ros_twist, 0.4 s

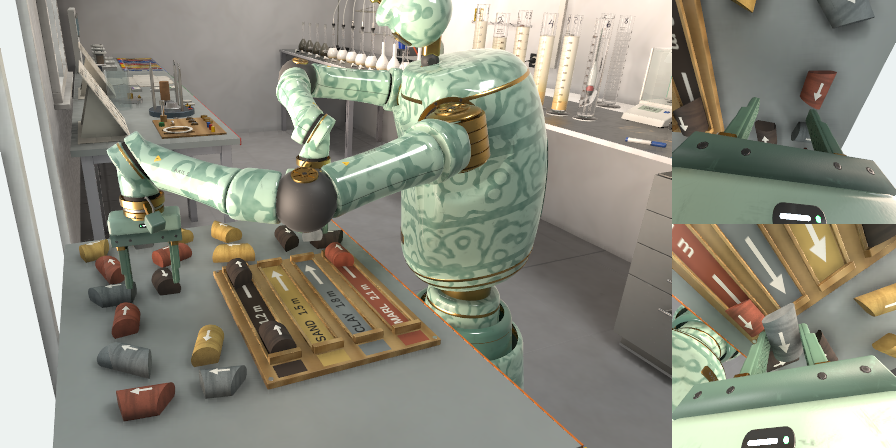R 366 105 83, 0 0 -100, 100 1 0, 41. L 632 332 76, -1 1 -100, 95 30 -1, 66. Base. Camera 319 1149 526, 0 -92 -39, -100 -1 2

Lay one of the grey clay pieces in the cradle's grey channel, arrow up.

right_twist: {linear: {x: 0.015, y: 0.108, z: -0.025}, angular: {x: 0.00, y: 0.00, z: 0.86}}
right_gripper: {position: 0.033}
left_twist: {linear: {x: 0.084, y: 0.081, z: -0.035}, angular: {x: 0.00, y: 0.01, z: -0.06}}
left_gripper: {position: 0.066}
cmd_vel: {linear: {x: 0.000, y: 0.000}, angular: {z: 0.000}}
